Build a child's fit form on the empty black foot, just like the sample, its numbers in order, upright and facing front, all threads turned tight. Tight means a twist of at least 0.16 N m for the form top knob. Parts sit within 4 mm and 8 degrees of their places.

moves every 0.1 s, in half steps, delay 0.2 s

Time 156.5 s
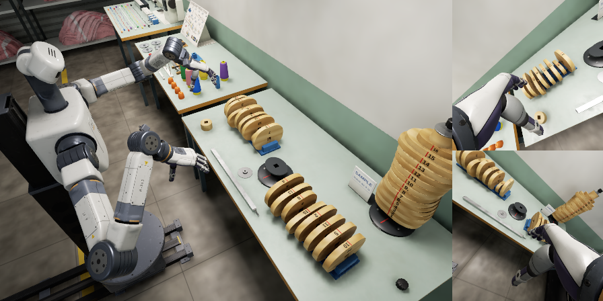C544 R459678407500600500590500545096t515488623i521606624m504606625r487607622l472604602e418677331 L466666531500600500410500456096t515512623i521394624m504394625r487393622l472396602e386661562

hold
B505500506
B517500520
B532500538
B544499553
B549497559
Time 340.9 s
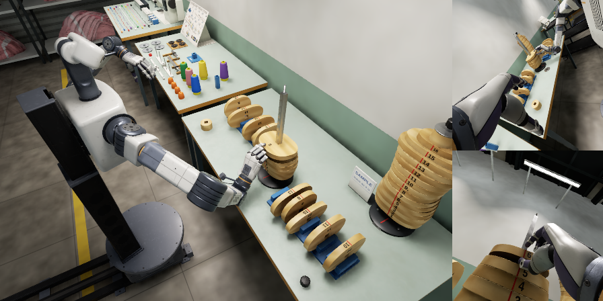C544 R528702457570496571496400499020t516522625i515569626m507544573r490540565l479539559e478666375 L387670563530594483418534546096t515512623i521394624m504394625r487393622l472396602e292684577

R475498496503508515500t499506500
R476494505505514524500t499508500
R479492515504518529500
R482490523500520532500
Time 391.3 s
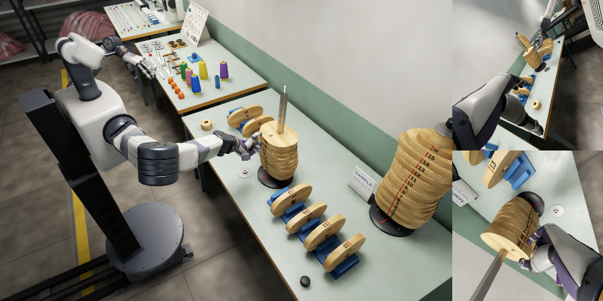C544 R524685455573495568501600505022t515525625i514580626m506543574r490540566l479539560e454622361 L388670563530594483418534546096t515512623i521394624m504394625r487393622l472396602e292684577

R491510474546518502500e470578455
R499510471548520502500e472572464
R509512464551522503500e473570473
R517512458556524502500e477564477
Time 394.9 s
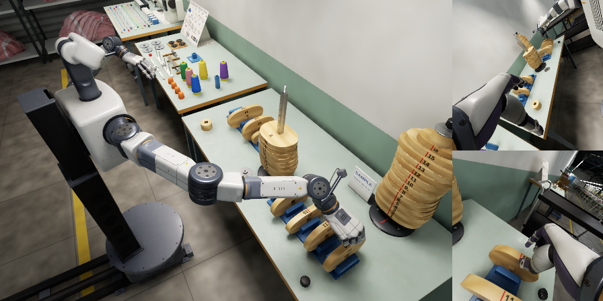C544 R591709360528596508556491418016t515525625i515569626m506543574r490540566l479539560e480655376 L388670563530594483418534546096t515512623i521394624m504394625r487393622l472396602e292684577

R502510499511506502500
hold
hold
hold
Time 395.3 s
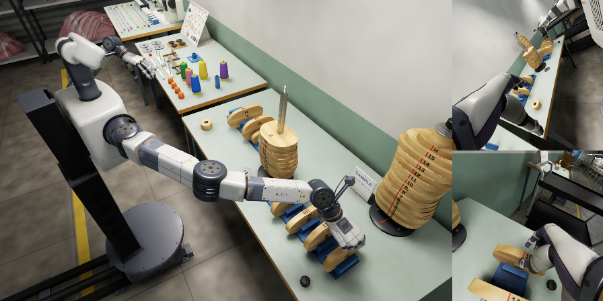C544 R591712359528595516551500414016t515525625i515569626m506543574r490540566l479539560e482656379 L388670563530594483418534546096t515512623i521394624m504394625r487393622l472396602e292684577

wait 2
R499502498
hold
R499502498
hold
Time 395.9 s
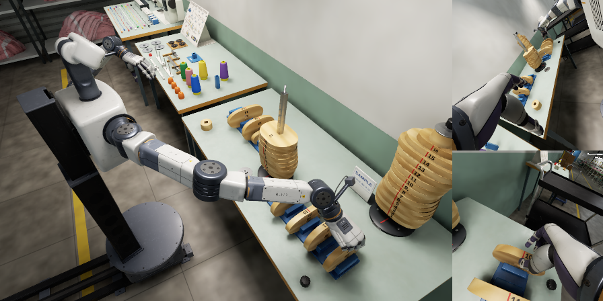C544 R591712359528595516552500414016t515525625i515569626m506543574r490540566l479539560e482656379 L387670563530594483418534546096t515512623i521394624m504394625r487393622l472396602e292684577

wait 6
R501508502502500499500
R501516502
R501526502
R500532500
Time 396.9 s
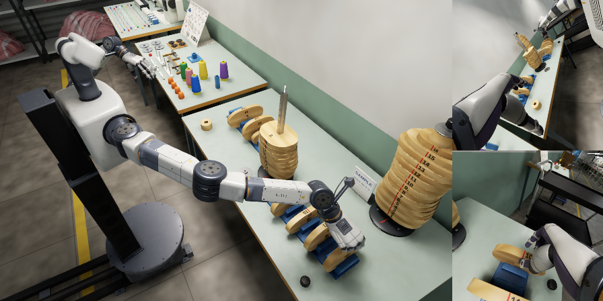C544 R591714359528594517552500414016t515525625i515569626m506543574r490540566l479539560e482657379 L387670563530594483418534546096t515512623i521394624m504394625r487393622l472396602e292684577

R500528500e506500508
R500518500e506496508
R500508500e502502503
hold
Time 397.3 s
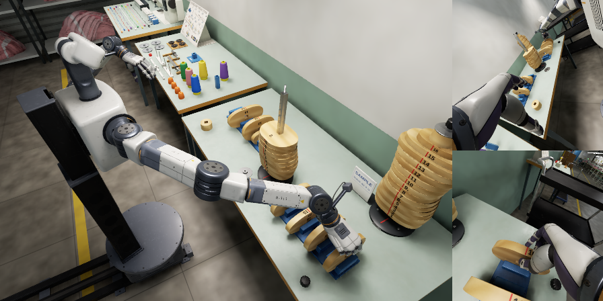C544 R591719359528594517552500414016t515525625i515569626m506543574r490540566l479539560e483657381 L388670563530594483418534546096t515512623i521394624m504394625r487393622l472396602e292684577

hold
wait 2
Rt500506500i500494500
hold
Rt500506500i500493500
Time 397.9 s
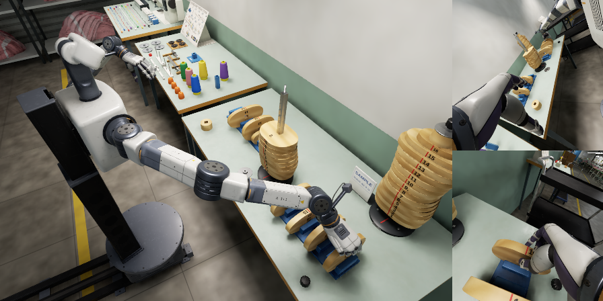C544 R591720359528594517552500414016t515525625i515569626m506543574r490540566l479539560e483658381 L387670563530594483418534546096t515512623i521394624m504394625r487393622l472396602e292684577

Rt500506500
Rt501508497i502491497m500500499l500500499
R500500500t502516494i503483494m500500497r500500497l500500498
Rt502522492i504477491l501500497
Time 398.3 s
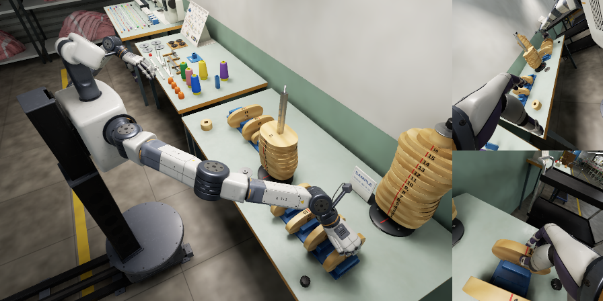C544 R591720359528594517552500414008t515530625i515564626m506543574r490540566l479539560e483658381 L387670563530594483418534546096t515512623i521394624m504394625r487393622l472396602e292684577

Rt502522492i503479492m500500497r500500497
Rm500500497r500500497l501501497
Ri504479492m500500497r500500497
Rm500500497r500500497l500500498
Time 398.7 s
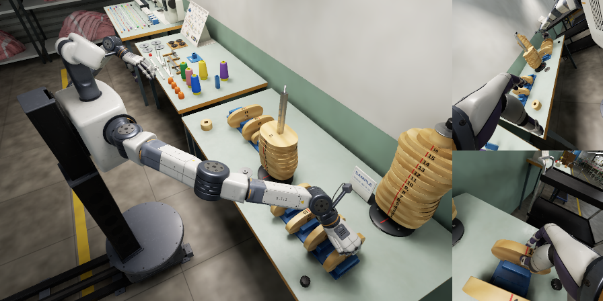C544 R591720359528595517552500414007t515531624i515562625m506544571r490540563l479539557e483658381 L388670563530594483418534546096t515512623i521394624m504394625r487393622l472396602e292684577

Rm500500497r500500497l500500498
R500490500
R500478500m500500497r500501498l500501498
R500462500
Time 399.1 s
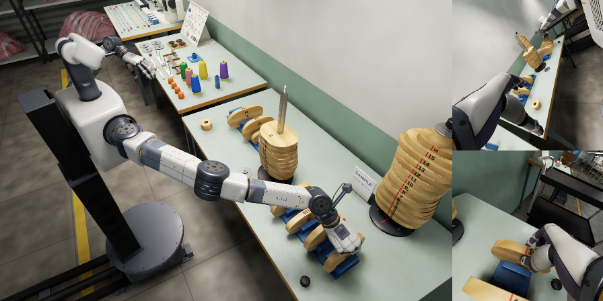C544 R591720359528595517551500414007t515532624i517563626m507544567r490540559l479540553e483658380 L388670563530594483418534546096t515512623i521394624m504394625r487393622l472396602e292684577

R498450501
R497442502498496497500t503521493m500501498r499501499l500501499
R496442505496492491500
R491436511492486486500
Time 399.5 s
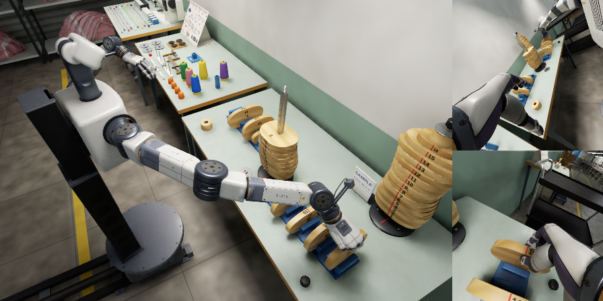C544 R591711359528595517552500414007t515532624i517563626m507544564r490541557l479541552e481655377 L388670563530594483418534546096t515512623i521394624m504394625r487393622l472396602e292684577

R486426525490480483500r500501499
R479414540486474480500
R472408554482470478500
R469408564479470478500
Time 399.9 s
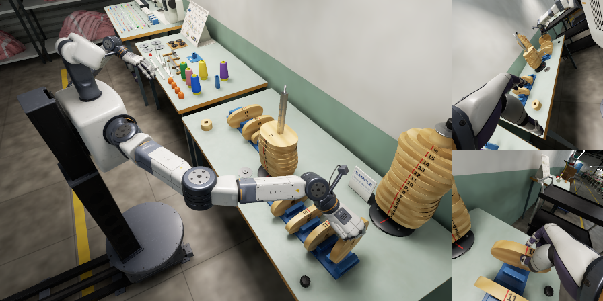C544 R589696363537592514561488422007t515531624i517562626m507545563r490542556l478541551e471655366 L388670563530594483418534546096t515512623i521394624m504394625r487393622l472396602e292684577

R466410569479470478500
R463414573479470478500
R463418576479470478500
R464420577481470477500
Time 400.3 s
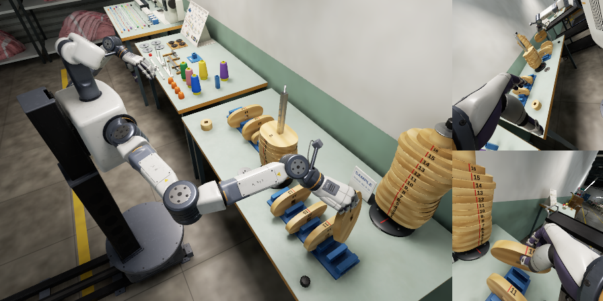C544 R582676376549587509573466440007t515531624i517562626m507545563r490542556l478541551e462658358 L388670563530594483418534546096t515512623i521394624m504394625r487393622l472396602e292684577

R461420577481472474500e479516488
R460422578483472473500e487516492
R458424579485472472500
R458428579488474469500
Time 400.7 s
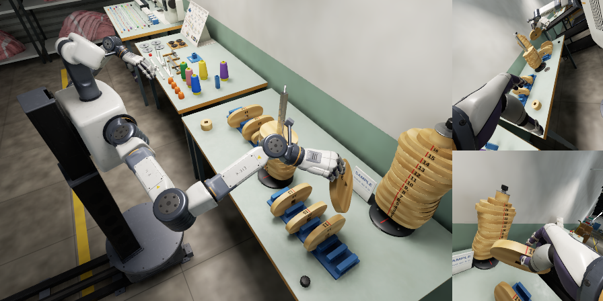C544 R575659393562578509574445463007t516531624i517562626m507545563r490542556l478541551e458661355 L388670563530594483418534546096t515512623i521394624m504394625r487393622l472396602e292684577

R454428580491474467500
R452432581494472467500
R451436579496472466500
R450438578497474465500t503522493r500501499
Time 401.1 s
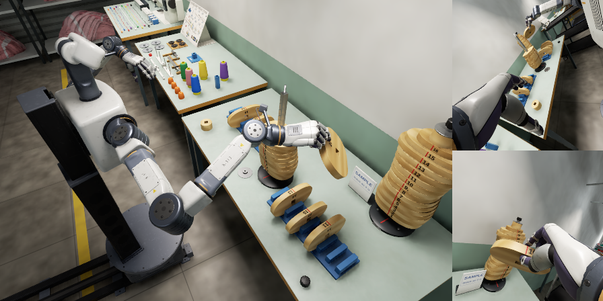C544 R566642410576563516565426482007t516531624i517562626m507545563r490542556l478541551e456662354 L388670563530594483418534546096t515512623i521394624m504394625r487393622l472396602e292684577

R450442578500474466500e502510503
R448448579504472468500
R447452577504472468500
R446460576504472468500
